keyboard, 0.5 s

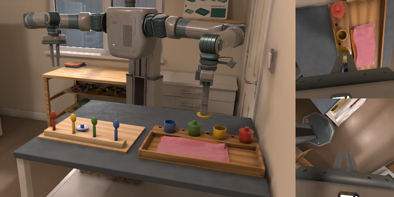R -527 316 1600, 0 100 -1, -89 0 -46, 16. L 231 371 1027, -1 100 1, -25 0 -97, 15. Base. Camera 505, 1 30 95, 100 -3 0

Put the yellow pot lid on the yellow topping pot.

L> d49 f14 s11 x5
